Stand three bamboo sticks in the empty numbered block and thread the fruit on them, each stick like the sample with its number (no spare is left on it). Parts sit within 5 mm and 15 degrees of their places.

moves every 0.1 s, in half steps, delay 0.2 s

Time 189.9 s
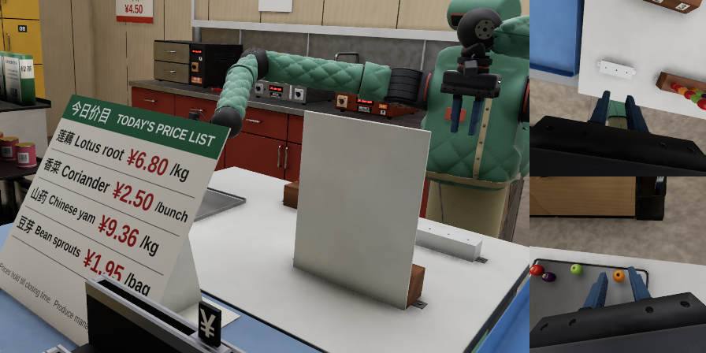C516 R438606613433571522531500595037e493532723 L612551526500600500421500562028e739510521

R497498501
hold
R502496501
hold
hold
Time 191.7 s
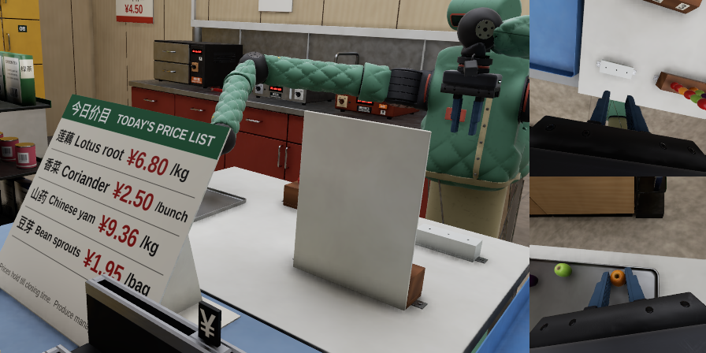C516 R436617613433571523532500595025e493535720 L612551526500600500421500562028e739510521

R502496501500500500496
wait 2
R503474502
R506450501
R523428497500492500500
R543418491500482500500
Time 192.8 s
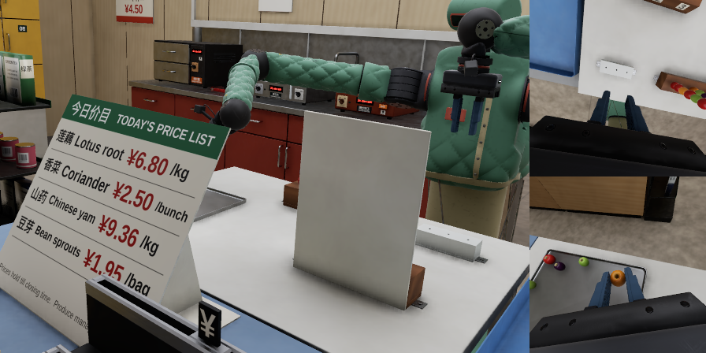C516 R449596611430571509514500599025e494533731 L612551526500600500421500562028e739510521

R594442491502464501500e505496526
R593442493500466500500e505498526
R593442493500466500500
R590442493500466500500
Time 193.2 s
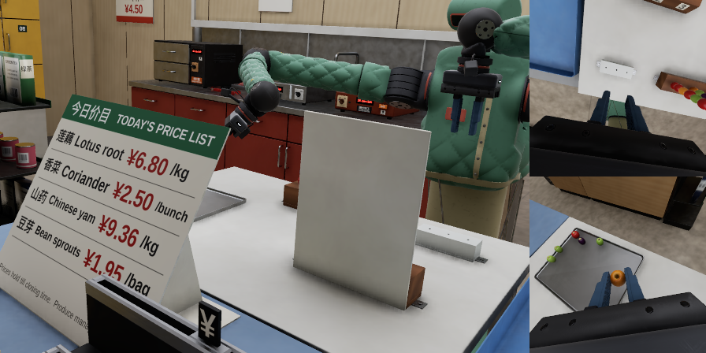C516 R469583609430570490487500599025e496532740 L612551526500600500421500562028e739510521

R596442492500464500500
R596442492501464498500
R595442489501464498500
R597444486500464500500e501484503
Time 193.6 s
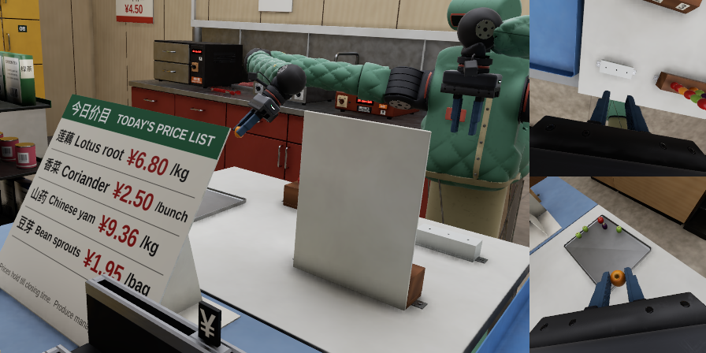C516 R486573608434570475464500593025e497532745 L612551526500600500421500562028e738511521

R597446486500464500500e500482496
R598448484500464500500e499484490
R597452481500464500500e498480485
R597454479498464499500e499476478
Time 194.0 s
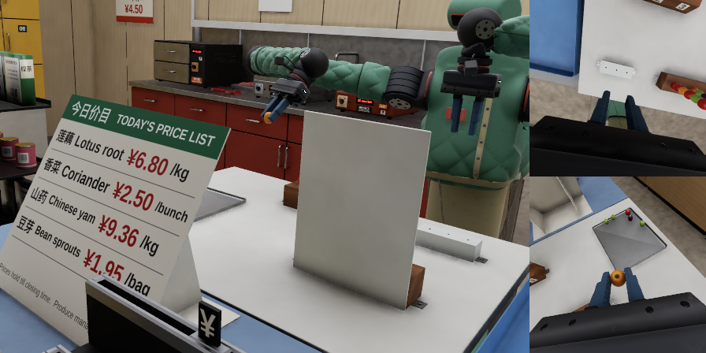C516 R507561605443570458440499580025e498530747 L612551526500600500421500562028e738510521

R591464477499468497500
R584472476501470498500
R567480477500478500500
R549488485500486500500
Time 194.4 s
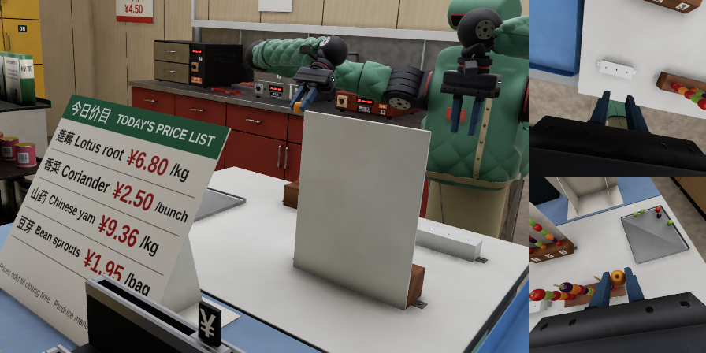C516 R529552599457571444420500560025e498525743 L612551526500600500421500562028e738511521

R530492492
R518494497
R510496499500498500500
R506498501
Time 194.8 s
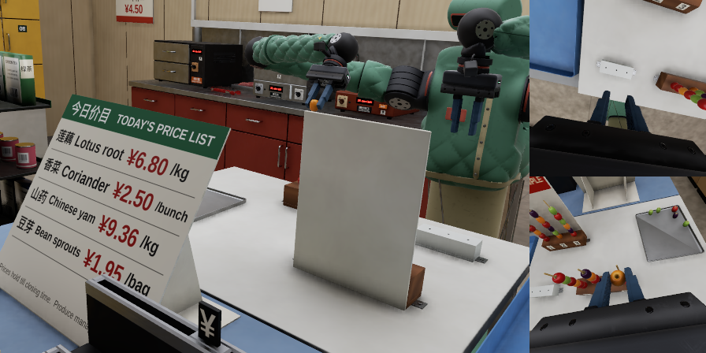C516 R536551597461571441417500555025e497522739 L612551526500600500421500562028e738510521

hold
hold
hold
R492496486
R481496470e495486476
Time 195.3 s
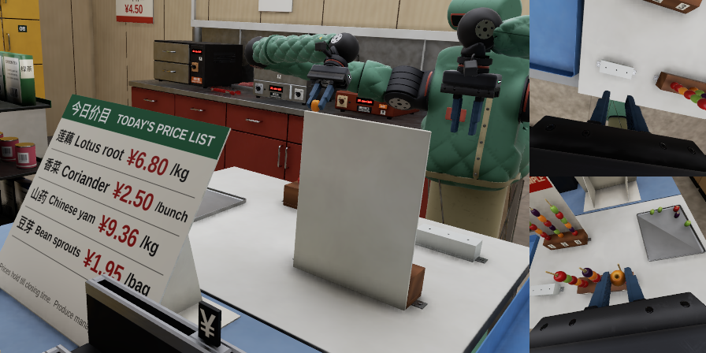C516 R537551597461571441416500554025e497522739 L612551526500600500421500562028e738510521

R480500467
R485502475
R490504485
R498506496
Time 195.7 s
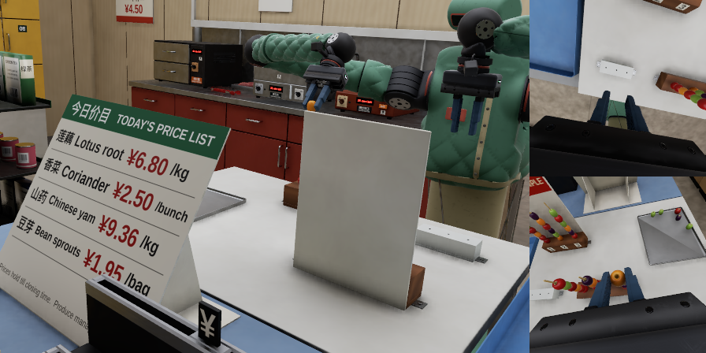C516 R533551592462571441416500554025e497520736 L612551526500600500421500562028e738510521

R502512501
R503518502
R504532500
R504548498
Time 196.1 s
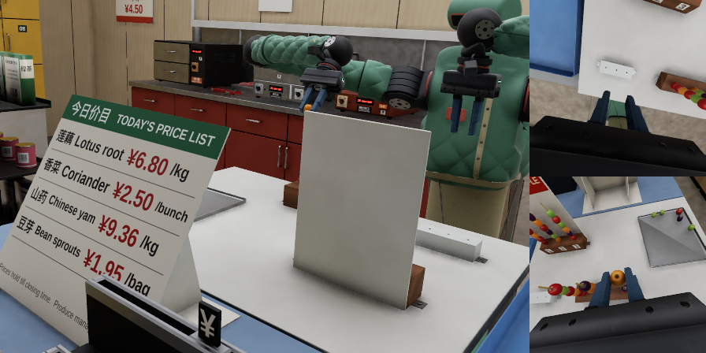C516 R531555590461571441416500555025e497521735 L612551527500600500421500562028e738510521

R504566498
R503582499e495518485
R503590499e494518483
R503584499e493518484
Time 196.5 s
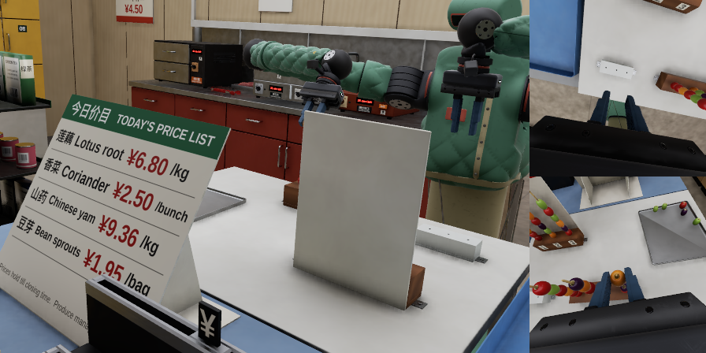C516 R531568589461571441416500555025e496526734 L612551526500600500421500562028e738510521

R503570499e494518483
R503548499
R504530500
R503514502500500500516
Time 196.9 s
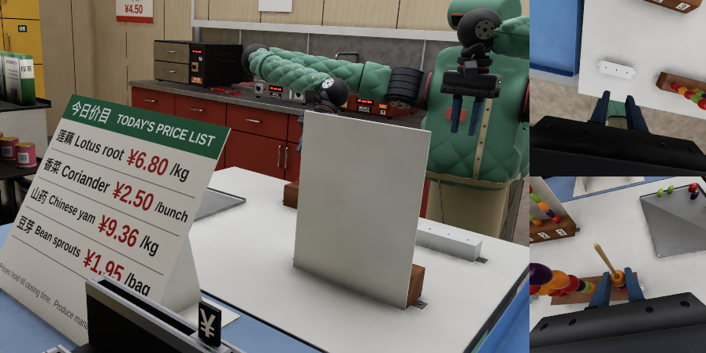C516 R531585589461571441416500555025e495530732 L612551526500600500421500562028e738511521

R503504502
R502498501
hold
hold
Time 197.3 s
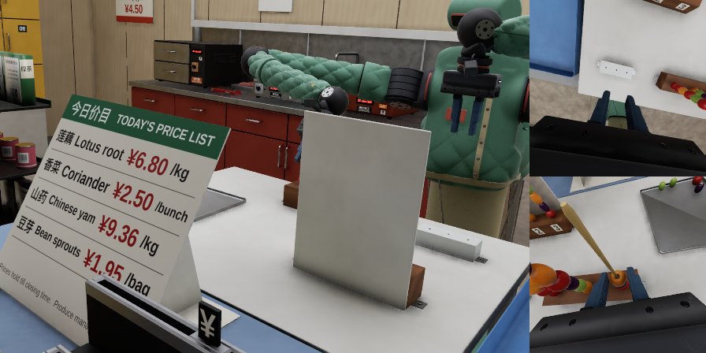C516 R531589589461571441416500555041e495530732 L612551526500600500421500562028e738511521

hold
hold
R515486518
R522476537
R508466556
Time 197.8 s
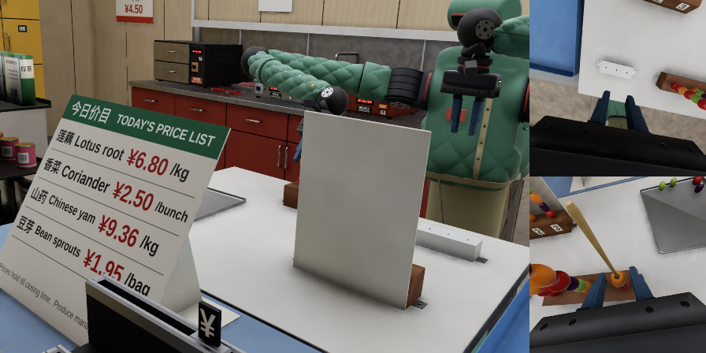C516 R531589589462571441416500555041e495530732 L612551526500600500421500562028e738511521

R483462564500502500500
R444472548500504500500
R411484524500504500495
R396500494500504500500
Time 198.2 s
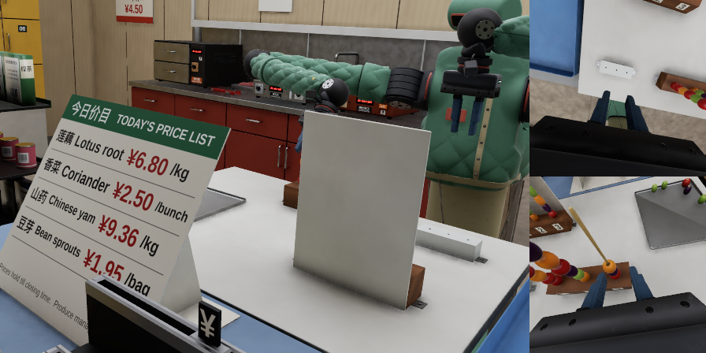C516 R530582601461571441417500555041e498536749 L612551527500600500421500562028e738511521

R399510474500504500500e499494495
R403514460499504502500
R408514452499504502500
R414518449
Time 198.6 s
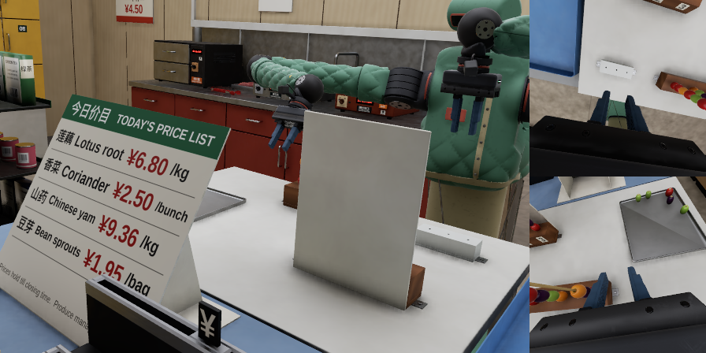C516 R507583599460571442418500558036e499537752 L612551526500600500421500562028e738510521

R414516444499502502500
R417518441499504502500
R418518439e485474424
R417520436
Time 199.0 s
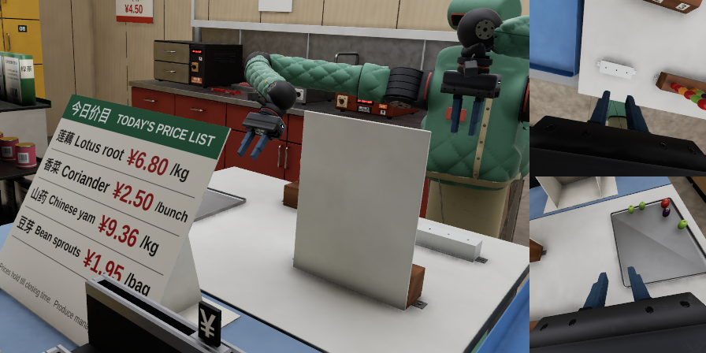C516 R487588587458571443420500559036e496535742 L612551526500600500421500562028e738510521

R420518436500502500500
R422520435
R421520434499502502500
R422520435e494492405
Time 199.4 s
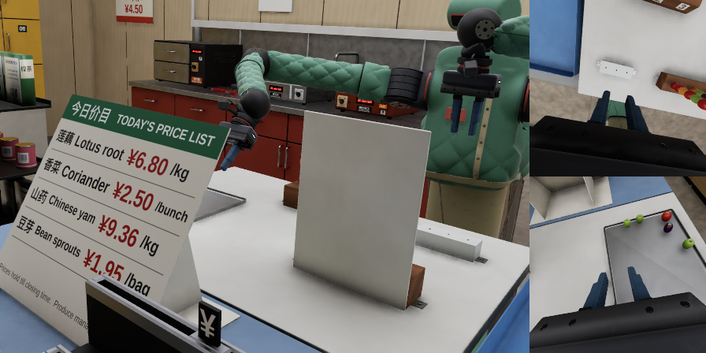C516 R468593572458571444421500561036e494531726 L612551526500600500421500562028e739510521

R422520432e496492397
R423520433499502502500e499496392
R425522434
R429520436
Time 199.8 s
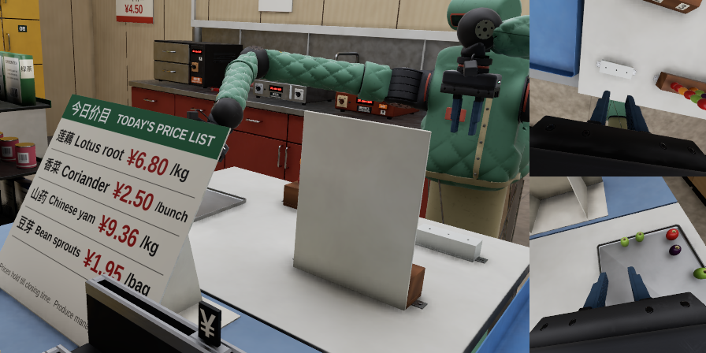C516 R449599558457571444421500561036e493529708 L612551526500600500421500562028e739510521

R438518444
R453516458
R468514472500502500500
R482508483
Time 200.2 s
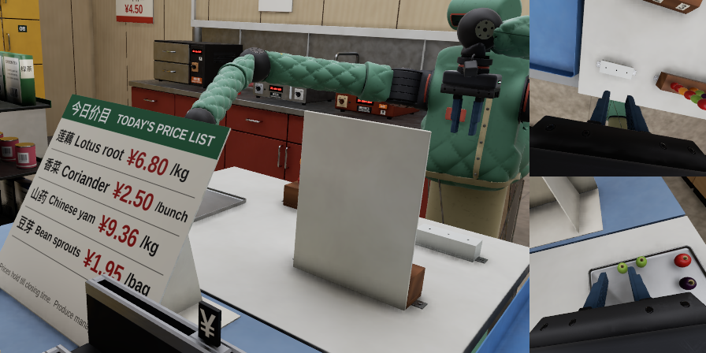C516 R433604544456571445421500562036e494531692 L612551526500600500421500562028e739510521

R496502491
R499498497
hold
hold
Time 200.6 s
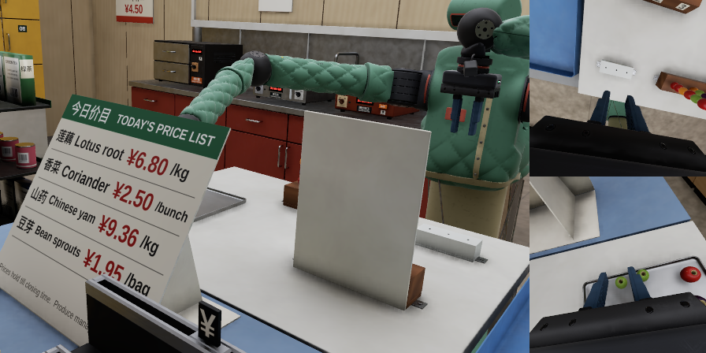C516 R429607541456571445422500562036e495533688 L612551526500600500421500562028e739510521

hold
hold
R503516502
R505534503e504520470
R505538503e504522470
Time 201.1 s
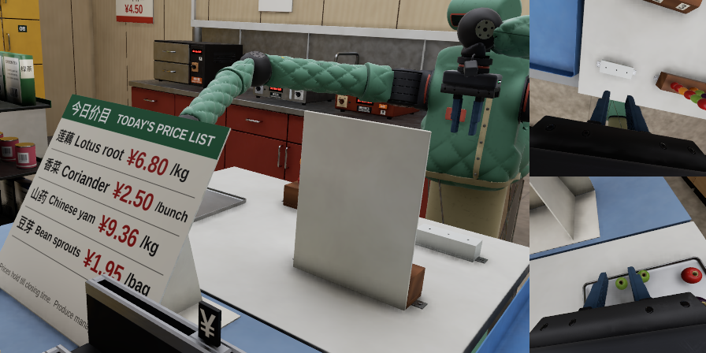C516 R429607541456571445422500562036e495533688 L612551526500600500421500562028e739510521

R503530502e504522470
R503520502e505518473
R503508502
R503500502
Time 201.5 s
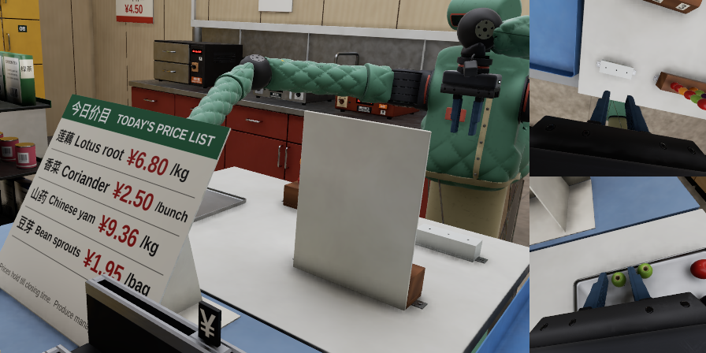C516 R429616541456571445422500562036e495536686 L612551526500600500421500562028e739510521

hold
R503496502499500502485
hold
hold
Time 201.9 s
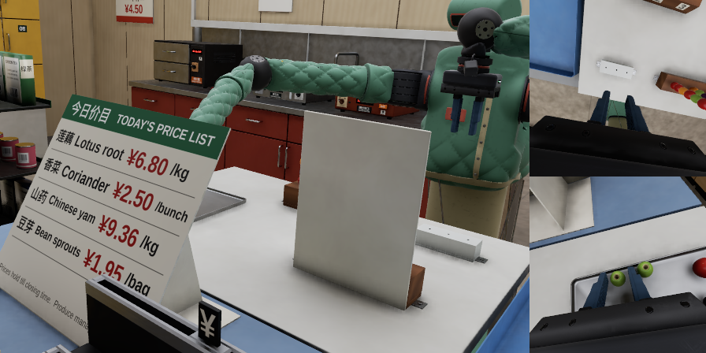C516 R429617541456571445422500562036e495536686 L612551526500600500421500562028e739510521

hold
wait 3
R504496500500500500497
hold
hold
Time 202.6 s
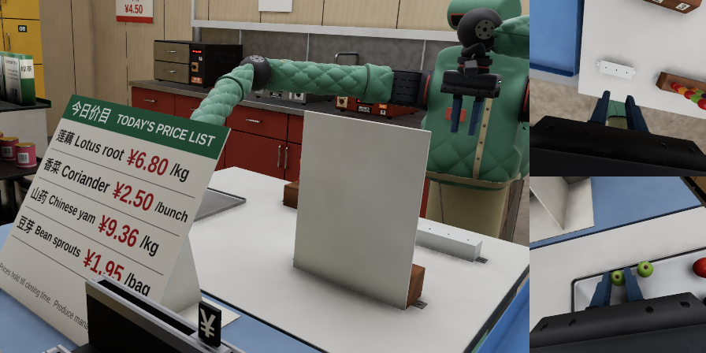C516 R429617541456570444422500562023e495536686 L612551526500600500421500562028e739510521

hold
R503472502
R507448504
R531430511
R557420522e499470525
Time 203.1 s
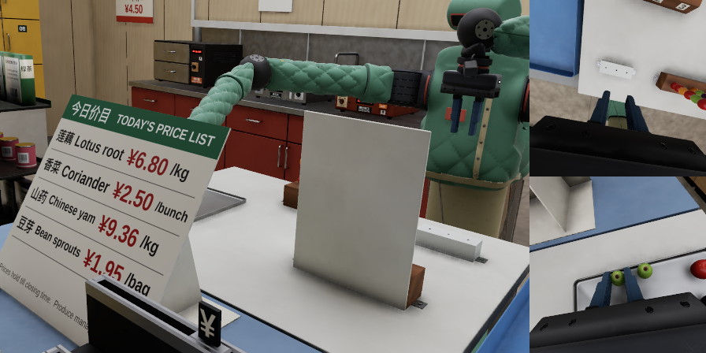C516 R429614541456570444422500562023e495536686 L612551526500600500421500562028e739510521

R576428533500498500500e497472536
R586438540e498478543
R588444543501498498500
R587446545
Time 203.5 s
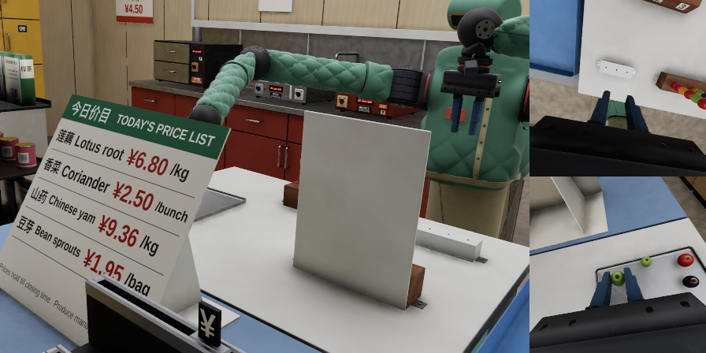C516 R444597548456570444421500562023e494527700 L613551527500600500421500562028e739510521

R588444548500498500500
R587444550
R588442552501498498500e503488541
R586442551503496499500
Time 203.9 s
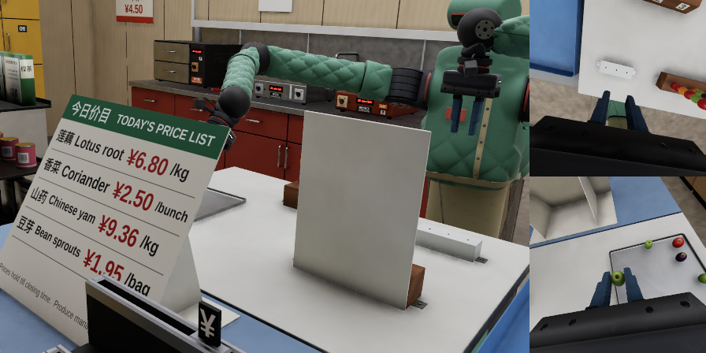C516 R463585558456570443421500561023e494526715 L612551526500600500421500562028e739510521

R586442551
R583444552500498500500
R581442551
R581442551501498498500e506492529
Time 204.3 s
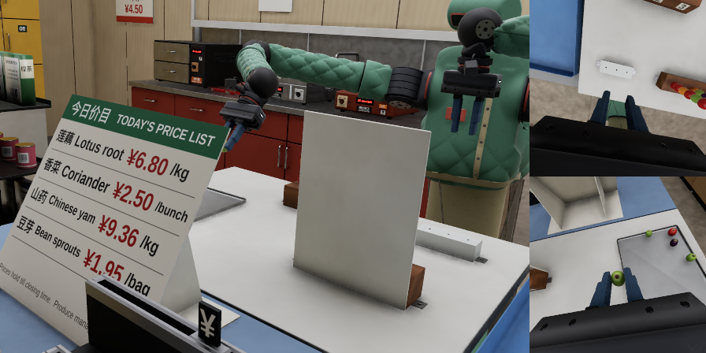C516 R481573570457570443420500559023e495525728 L612551526500600500421500562028e739510521

R585440553e506492529
R586442551500498500500e505494526
R586444551500496500500
R589446551
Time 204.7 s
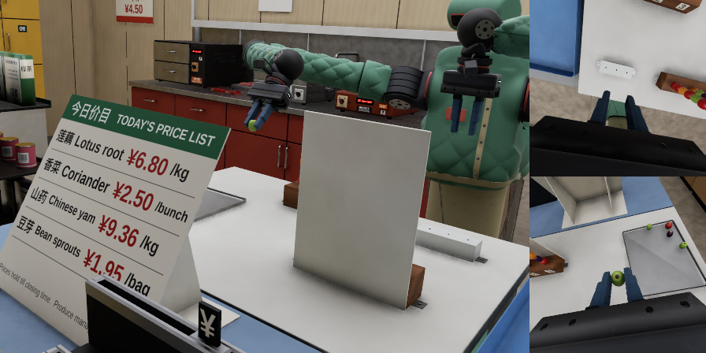C516 R499561581458570442419500558023e496524737 L612551526500600500421500562028e739510521

R591452550501498498500
R596456546501496498500
R595470536e501484494
R591486527e499474486
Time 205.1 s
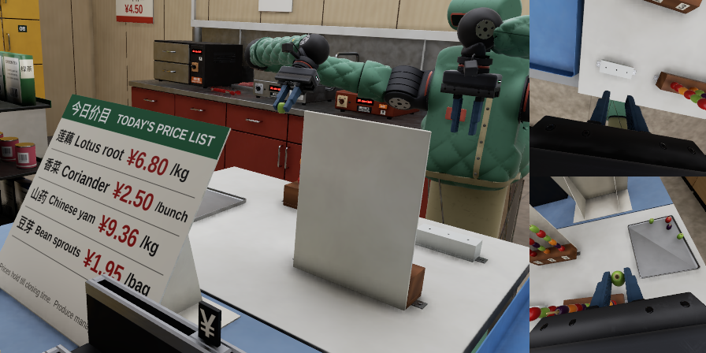C516 R518550592460570441417500556023e498524742 L612551526500600500421500562028e738510521

R575500515502498501500e497482475
R554512504e494488475
R531512502501498498500
R519504504
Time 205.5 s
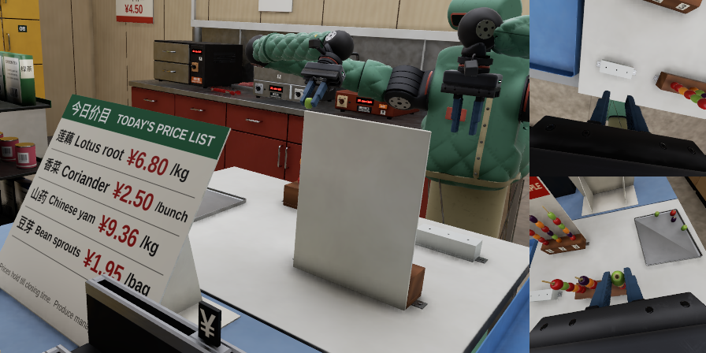C516 R534551596460570441417499555023e498520740 L612551526500600500421500562028e738510521

R511498504
hold
hold
hold
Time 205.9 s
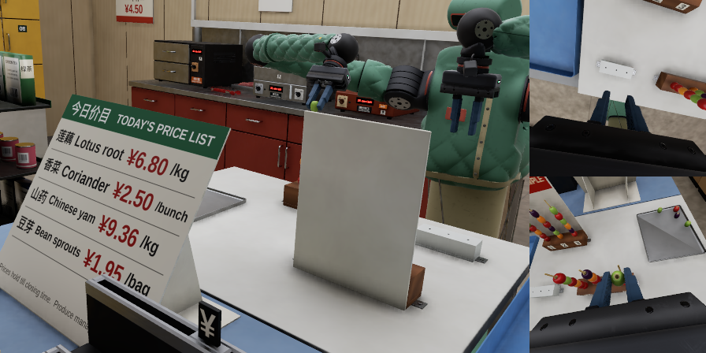C516 R536551596461571441416500555023e498520739 L612551527500600500421500562028e738510521

hold
hold
R492498486
R481498473
R481500470
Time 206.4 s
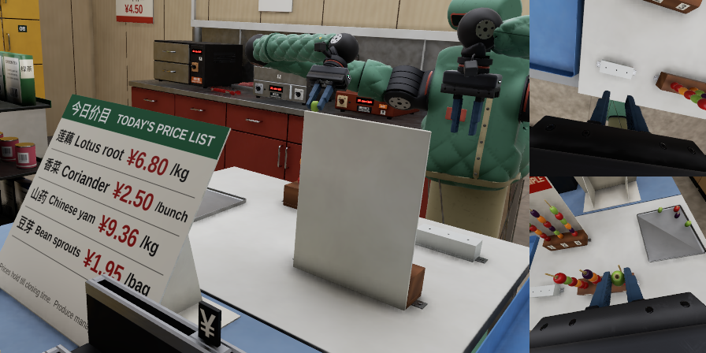C516 R536551596461571441416500555023e498520739 L612551526500600500421500562028e738510521

R485502475
R492504486
R498506496
R502510501
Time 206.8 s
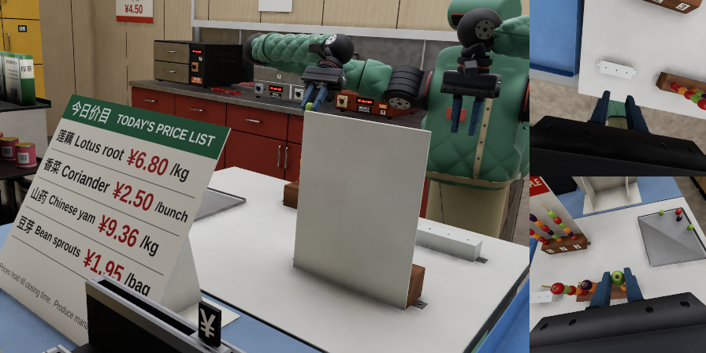C516 R531553589461571441416500555023e497519735 L612551526500600500421500562028e738510521

R503518502
R504536500e497506489
R503554499e496512488
R503574499e494520487
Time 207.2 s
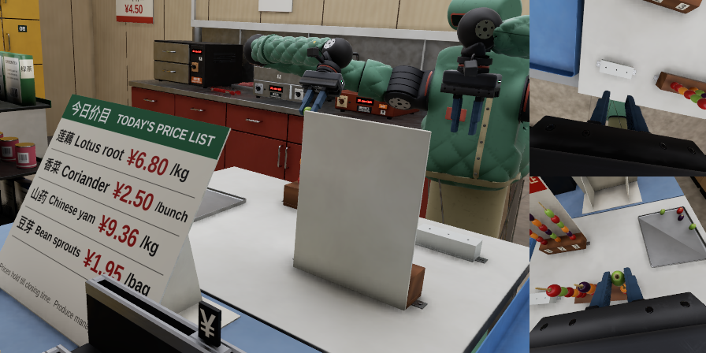C516 R531557589461571441416500555023e497521735 L612551527500600500421500562028e738510521

R504588500e493522484
R506578501
R503556502
R503534502
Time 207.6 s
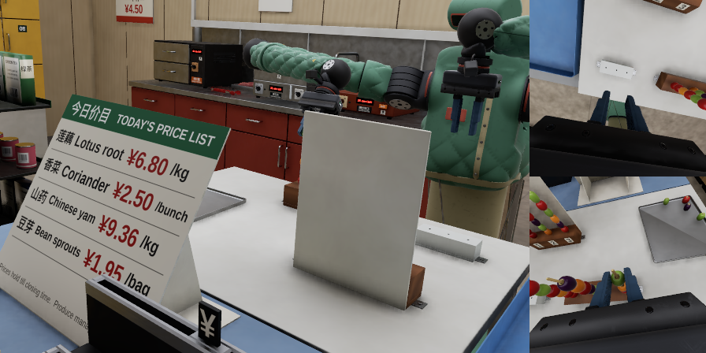C516 R531572589461571441416500555023e496524734 L612551526500600500421500562028e738511521

R504516500500500500517
hold
hold
R502496501
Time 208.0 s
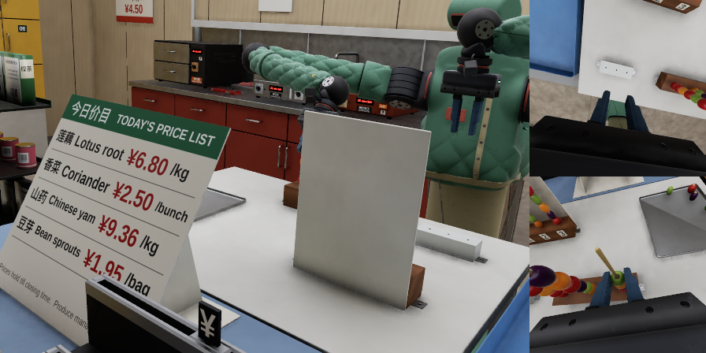C516 R531582589461571441416500555023e495527732 L612551526500600500421500562028e738510521

hold
hold
hold
R515486518
R521476538
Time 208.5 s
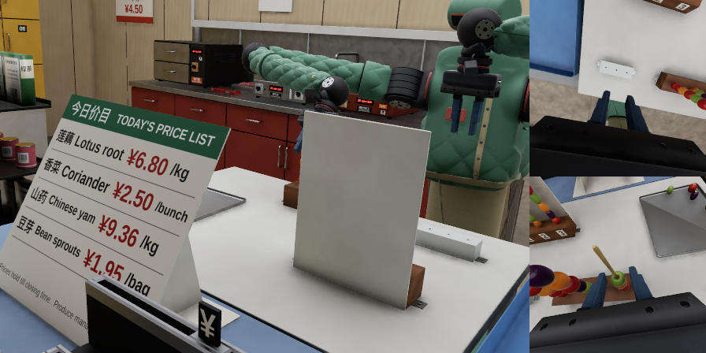C516 R531582589461571441416500555040e495527733 L612551526500600500421500562028e738510521

R506470557499506502500
R479470567500514500500
R442482558500522500500e512520554
R409494536500528500500
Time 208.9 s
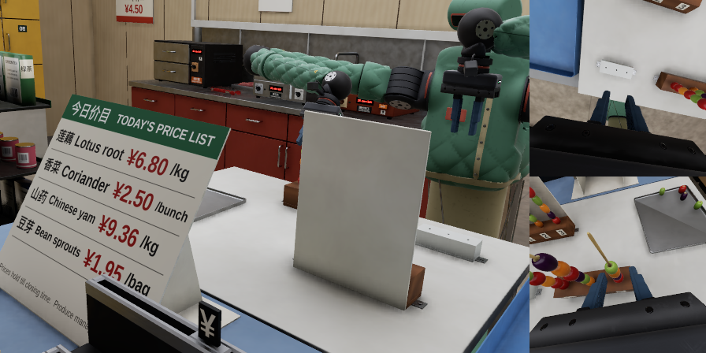C516 R531577600458571443419500559040e497531744 L612551527500600500421500562028e738510521

R392506513500530500500
R394514495500528500500
R396518482502526501500
R397518473501524503500e489484456
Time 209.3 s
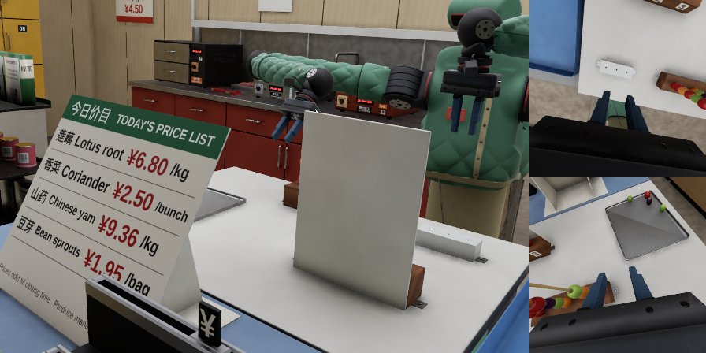C516 R509578604448571453433501575040e498535750 L612551526500600500421500562028e738511521

R401520467499522502500e488478446
R405520464499522502500e486480441
R403522463500522500500e486484433
R405520460500518500500e488482430
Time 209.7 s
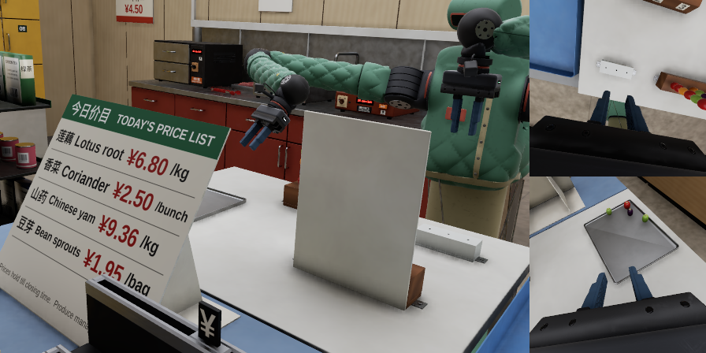C516 R486583597440571463448500585040e496531741 L612551526500600500421500562028e738510521

R406522458499518502500e488482426
R407520456499518502500e489486417
R409522457499516502500e491488418
R408522459499516502500
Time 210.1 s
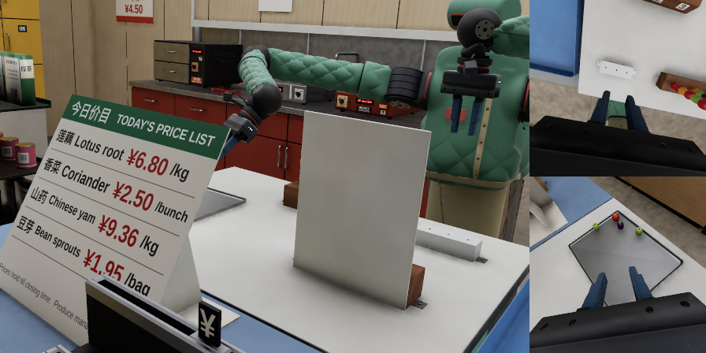C516 R466588589436571471459500591040e495529732 L612551526500600500421500562028e738510521

R408522459500516500500
R405522457500514500500
R404522459501514503500e499500404
R405522460499514502500e502500399
